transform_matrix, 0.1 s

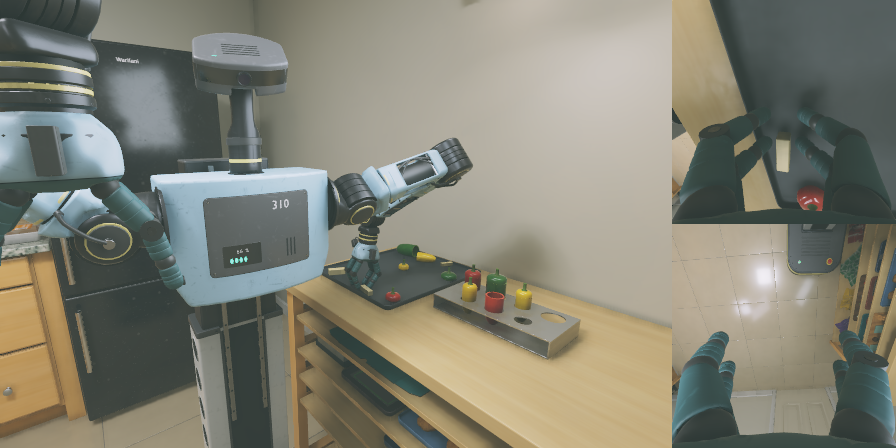R 381 -250 1219, 0 0 -100, 0 100 0, 112, tips 19 -66 131, 19 66 131, -19 66 131, -19 -66 131. L -129 412 883, -2 -16 -99, 14 98 -16, 27, tips 19 21 131, 19 -21 131, -19 -21 131, -19 21 131. Base. Camera 717 -216 1330, -82 52 -23, 54 84 -1
right matrix: -1.000 0.000 -0.001 0.381 0.000 1.000 0.001 -0.250 0.001 0.001 -1.000 1.219; gripper: 0.112; thumb: 0.019 -0.066 0.131; index: 0.019 0.066 0.131; middle: -0.019 0.066 0.131; ring: -0.019 -0.066 0.131
left matrix: -0.990 0.141 -0.022 -0.129 0.143 0.977 -0.159 0.412 -0.001 -0.160 -0.987 0.883; gripper: 0.027; thumb: 0.019 0.021 0.131; index: 0.019 -0.021 0.131; middle: -0.019 -0.021 0.131; ring: -0.019 0.021 0.131
base: 0.000 0.000 0.000

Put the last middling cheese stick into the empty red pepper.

right matrix: -1.000 0.000 -0.002 0.381 0.000 1.000 0.001 -0.250 0.002 0.001 -1.000 1.219
left matrix: -0.990 0.141 -0.021 -0.129 0.142 0.977 -0.159 0.411 -0.002 -0.160 -0.987 0.880
